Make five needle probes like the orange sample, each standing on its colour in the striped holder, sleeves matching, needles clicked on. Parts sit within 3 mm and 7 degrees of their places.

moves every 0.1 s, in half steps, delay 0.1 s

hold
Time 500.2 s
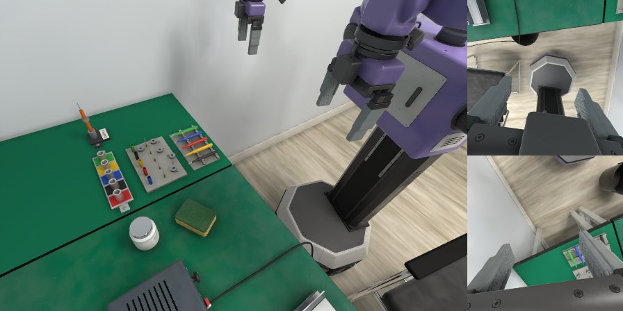C549 R517582442500600500530500404094e597505428 L556570337500600500471500596094e628517293

Re501496511
Re501490528
Re502484540
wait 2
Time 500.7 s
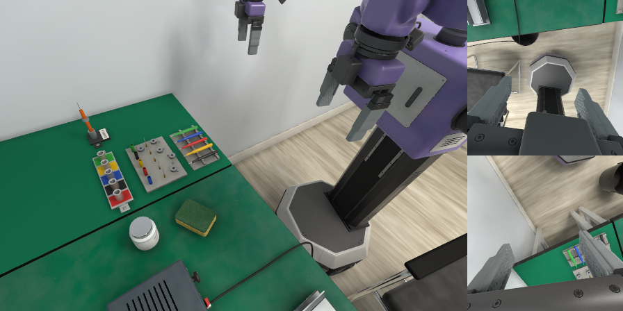C549 R517582442500600500529500404094e597503433 L556570337500600500471500596094e628517293

hold
hold
B500500498
B500500490
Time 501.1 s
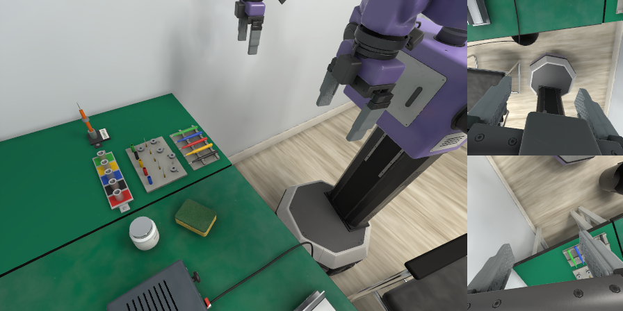C549 R517582442500600500529500404094e597503433 L556570337500600500471500596094e627517293

B500500477
R501500504 B500500461
L499500504 B500500448
B500500437
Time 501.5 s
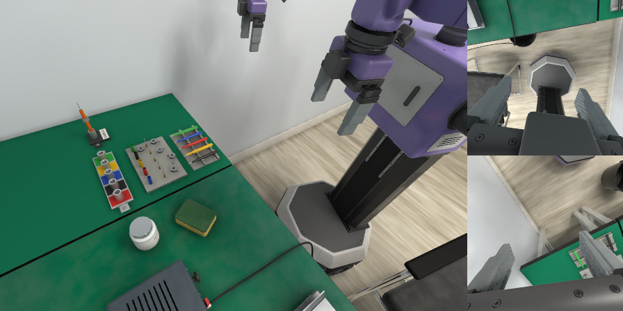C549 R520582450500600500524500403094e599503436 L552570342500600500476500597094e621517294

L499500504 B500500430
R501500503 B500500425
L501498503 B500500423
B500500425
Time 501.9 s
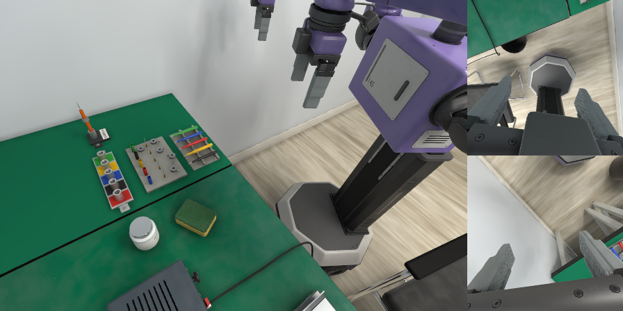C549 R534582478500600500502500400094e609503448 L541570365500600500498500600094e595517305

B500500430
L500500500 B500500438
B500500448
B500500461
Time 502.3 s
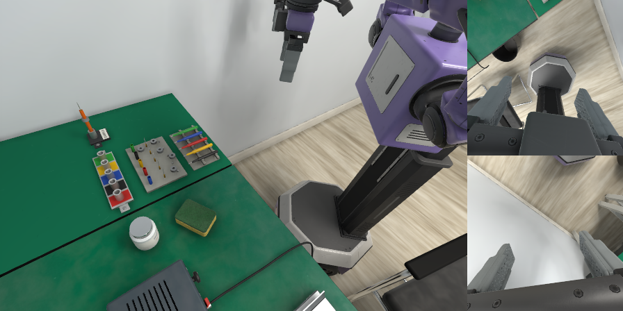C549 R551583499500600500482500402094e619503454 L537570388500600500518500598094e578517317

R499498496 L499500496 B500500476
B501500492
R497498495 B508500508
L499500496 B521500523
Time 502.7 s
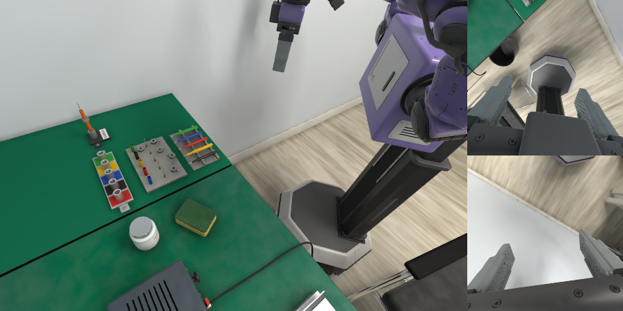C549 R557582504500600500476500403094e620503456 L536570394500600500524500597094e574517319

R492502498 B535501537
L490506499 B547502550
R488506498 B557503559
B563504564
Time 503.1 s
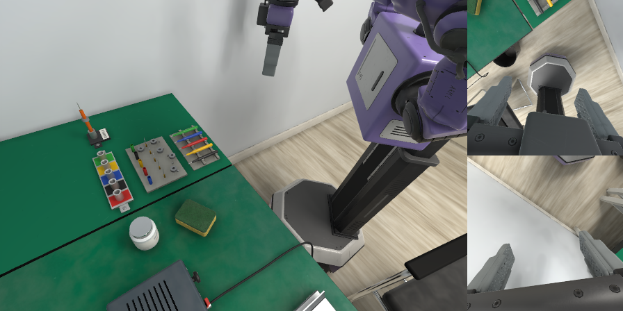C549 R530582496500600500488500401094e595503454 L523570384500600500512500599094e568517313

L499500496 B565504566
B563504564
R501498498 B558503559
B550503551
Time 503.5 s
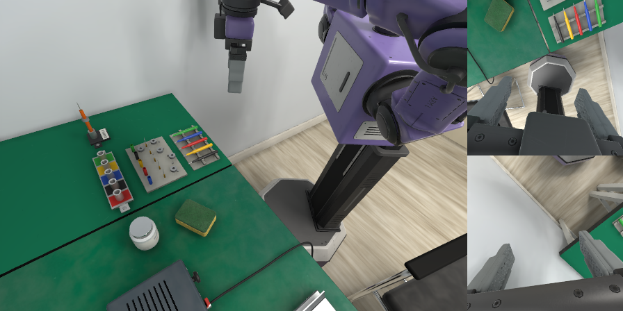C549 R488583475500600500507500400094e560503447 L501570364500600500494500600094e560517303

B539502540
B526501526
R507496504 L507496504 B512501511
R510496508 B502501509
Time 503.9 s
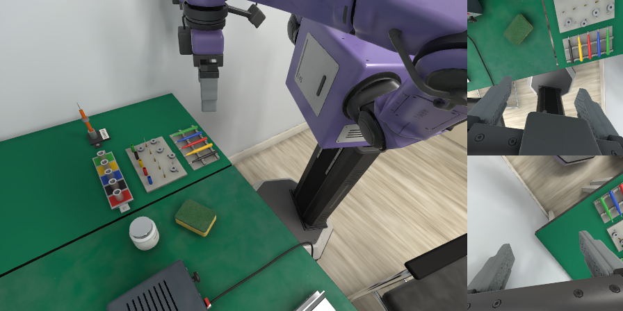C549 R466583460501600500517500401094e544503442 L491571351500600500483500599094e557517298

B499501517
R504498501 B499501533
B500501547
L496504492 B500501558
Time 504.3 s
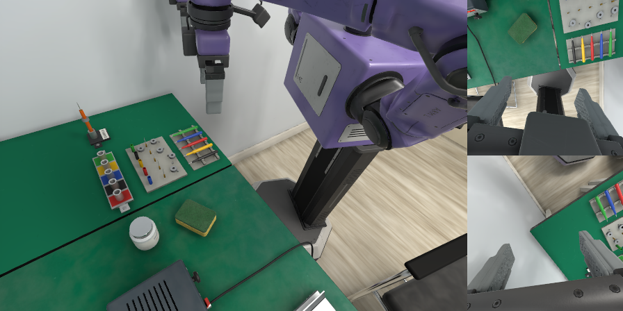C549 R464582454500600500523500403094e542503438 L496570346500600500477500597094e566517296

R499500496 B500501567
L504498499 B500501573
B500501578
R501500498 B500501579
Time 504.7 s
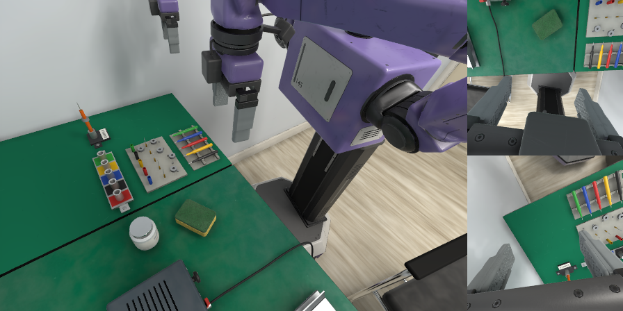C549 R457583431500600500539500408094e537503430 L506570330500600500461500592094e582517293

B500501578
B500501574
B499501567
B499501558
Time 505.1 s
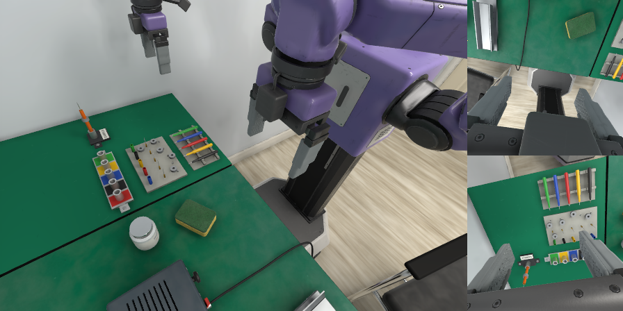C549 R454583399500600500559500419094e532503417 L525570312500600500442500581094e607517294

R501498504 B499501548
B500501535
B500501521
L496500501
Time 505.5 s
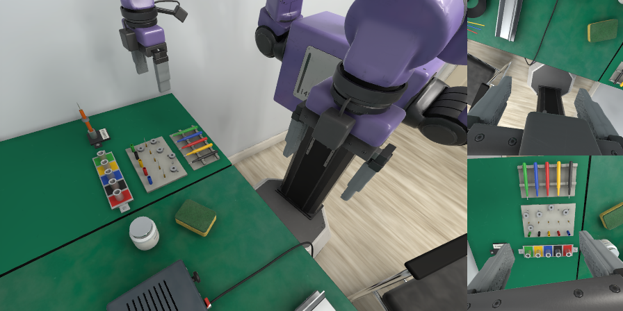C549 R457582378500600500570500429094e531503407 L540570303500600500430500571094e624517297

R498502506 L495500503
hold
hold
hold
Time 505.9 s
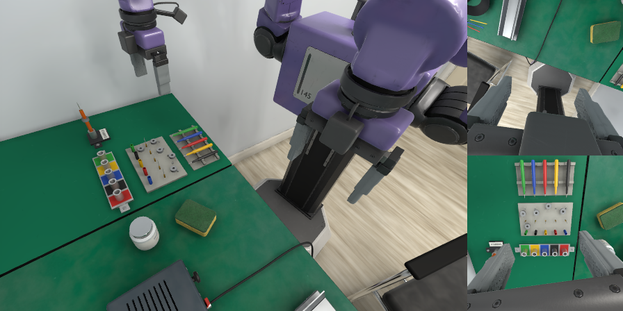C549 R456583379500600500571500429094e531503408 L540570303500600500430500571094e624517298

R501498498
hold
hold
R500500500
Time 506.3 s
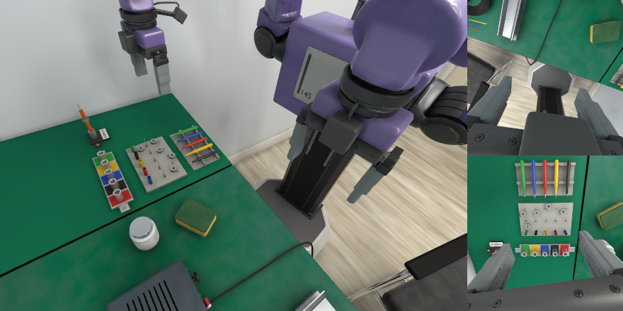C549 R456582378500600500571500429094e531503408 L540570303500600500430500571094e624517298

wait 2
B500500500
R499502496498502499500
R498510487492506499500
R496518473484512499500
R495528458475520498500e481498513
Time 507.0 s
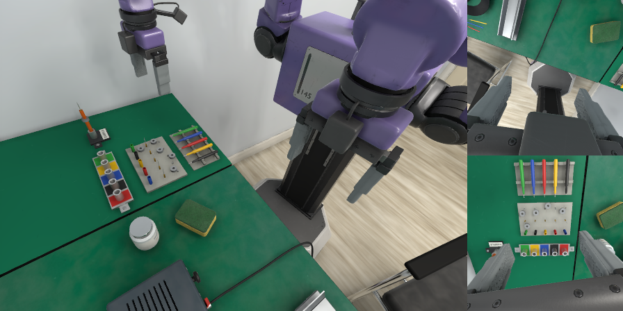C549 R456583377500600498569498428094e530503408 L540570303500600500430500571094e624517298

R493536445469530498500e474496517
R488542433461540498500e466496520
R484546425455550496500e461498523
R480546420449560494500e453500527
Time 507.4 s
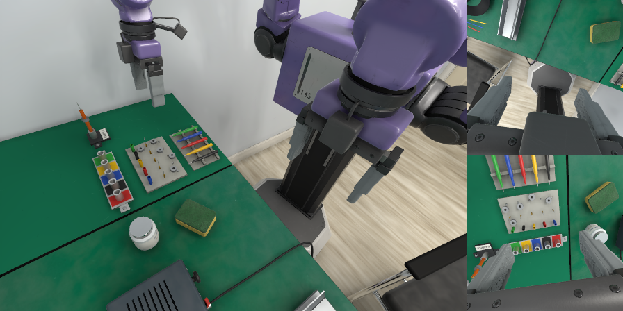C549 R455589368499598480556484419094e525503410 L540570303500600500429500571094e624517298

R475546420446570491500e448502531
R471544427446580487500e444502536
R465544438447590483500e439506539
R459542453450600480500e436508542
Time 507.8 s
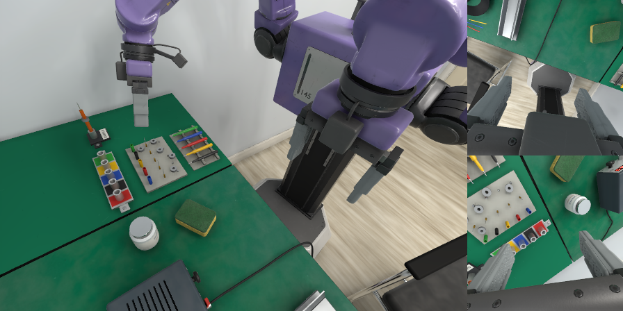C549 R451597355491588454520456412094e516503415 L540570303500600500430500571094e624517298

R448534466452608478500e434512548
R438518478451614476500
R430506494454618474500
R432502514457622471500
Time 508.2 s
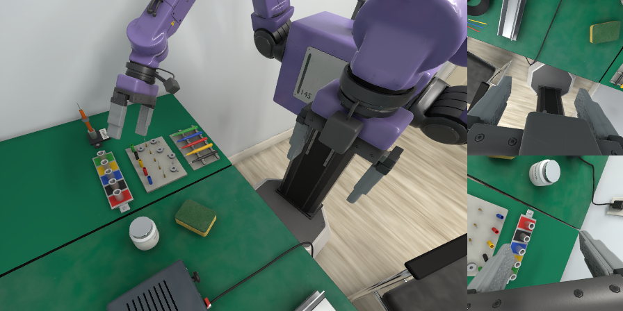C549 R442602349470576443464435433094e506505423 L540570303500600500430500571094e624517298

R442510536463622465500e435528571
R459518554469620460500e434534575
R477524564475616454500e437538572
R490520564478612451500e444540564
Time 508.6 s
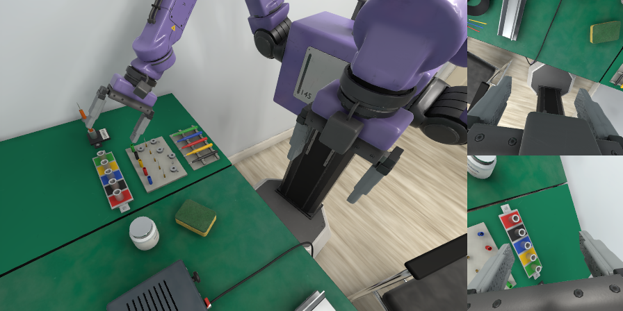C549 R433603354449573456423438487094e495510434 L540570303500600500430500571094e624517298

R500514557481606448500e449542555
R513510550484600446500e454544550
R528508545487590443500e460542546
R540506540491580444500e466540541
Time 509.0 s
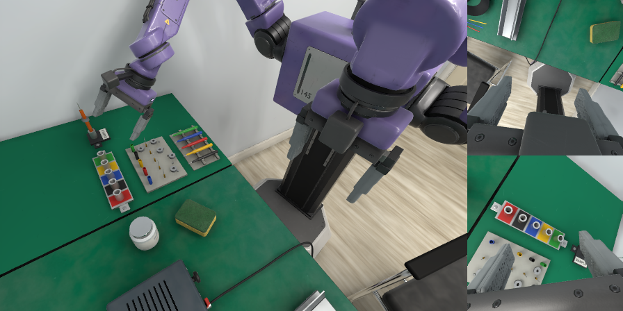C549 R433606364452585477417465543094e488517443 L540570303500600500430500571094e624517298

R546502534493568445500e469536536
R548498528495556450500e475532532
R546494521497544457500e481528525
R539494515498532466500e485522520
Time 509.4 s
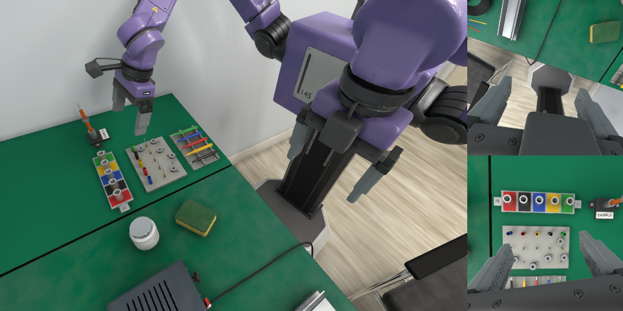C549 R440606369473596488433491574094e483523449 L540570303500600500430500571094e624517298

R530496510500522475500e489516513
R517496506501514485500e494510506
Re497506503
hold
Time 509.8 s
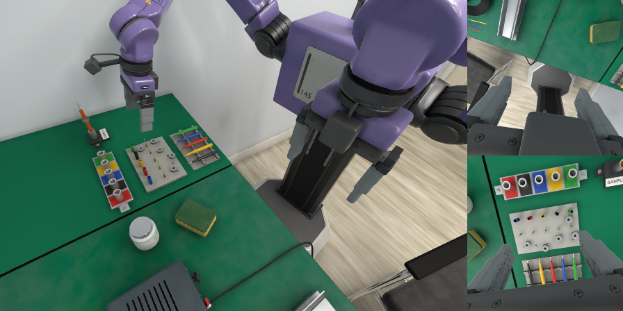C549 R445605371485598490442500582094e482525451 L540570303500600500430500571094e624517298

hold
hold
R510510508504500495460
R522524516508500488460
R545546529514500477460
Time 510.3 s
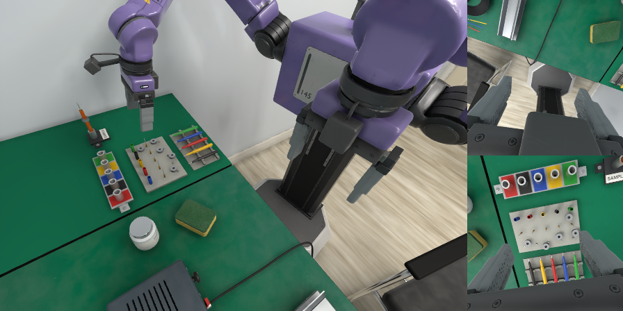C549 R446606371487599491443500582067e481525451 L540570303500600500430500571094e624517298

R564566542521500469470
R579582553527500462500
R588590560531500457500
R592594561531500455500
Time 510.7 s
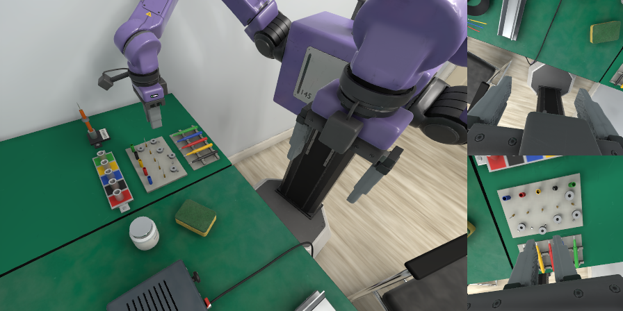C549 R456617378504600503443500582024e479528449 L540570303500600500430500571094e624517298

R592594561531500455500e471532465
R590592561529500455500e470536463
R585584557528500459500
R567568545522500465500
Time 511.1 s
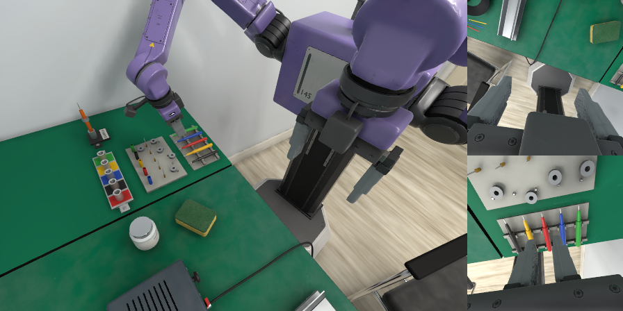C549 R471632388528594520443500582024e474534443 L540570303500600500430500571094e624517298

R548548533516500476500
R527526519509500486500
hold
hold
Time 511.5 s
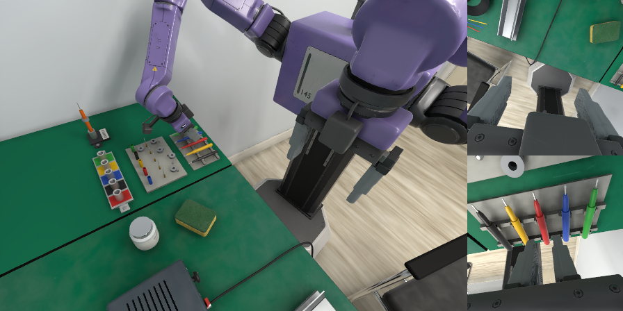C549 R478640393541587528443500582024e471538440 L540570303500600500430500571094e624517298

hold
hold
R500508500
R500516500
R500526500
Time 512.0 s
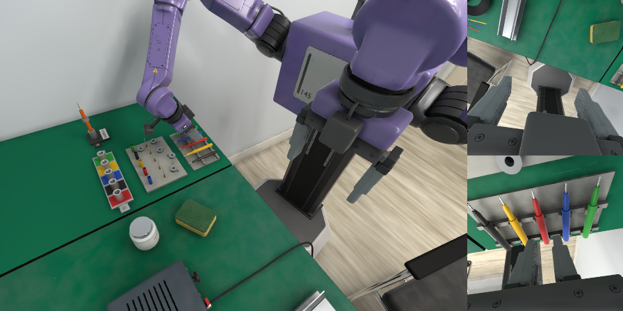C549 R479641394541587528443500582024e471539440 L540570303500600500430500571094e624517298

R498530499
R500532500
R500528500
R502520501
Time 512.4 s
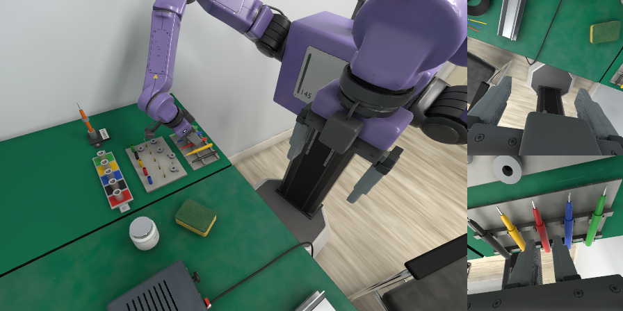C549 R479646394541587528443500582024e470541438 L540570303500600500430500571094e624517298

R500510500500500500484
hold
hold
hold
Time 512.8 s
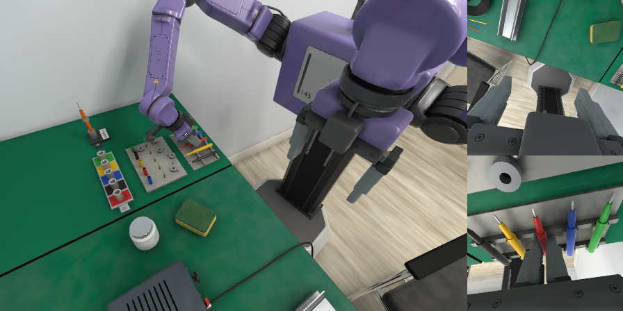C549 R479647394541587529443500582010e469542437 L540570303500600500430500571094e624517298

hold
R500488500500500500497
R498474499499500502500
R497446497494500511500
R494422492487500521500
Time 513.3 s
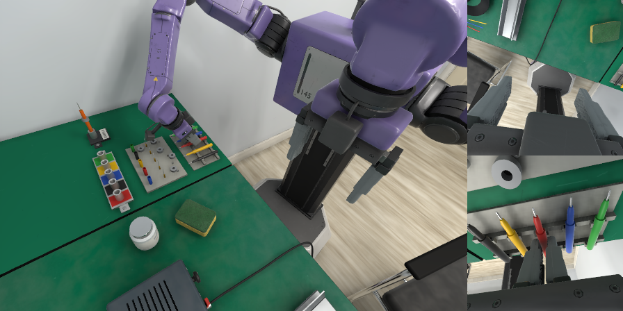C549 R478645393541587528443500582010e470541438 L540570303500600500430500571094e624517298

R485402481476500534500
R474398464469500545500
R454418441465500550500e545450550
R437444421464500552500
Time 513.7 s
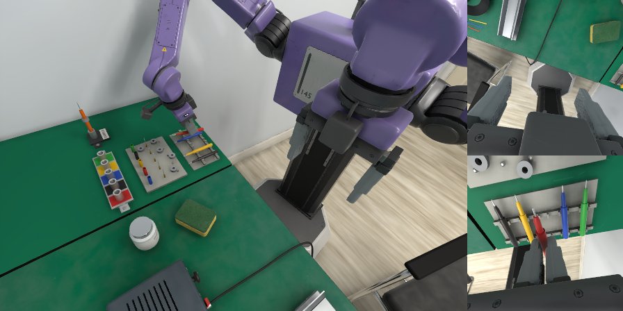C549 R475628389519597513443500582010e478531451 L540570303500600500430500571094e624517298

R427468407466500552500
R423478399465500550500
R423484399465500550500
R425488400464500552500
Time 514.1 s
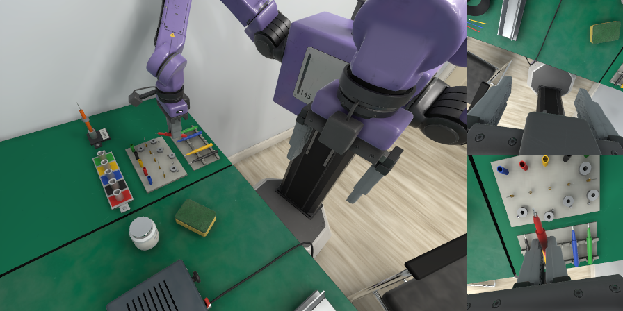C549 R462624373491599494443500582010e480527448 L540570303500600500430500571094e624517298

R427490401464500552500
R429492401464498552500
R429492401462498551500
R430496404462498551500
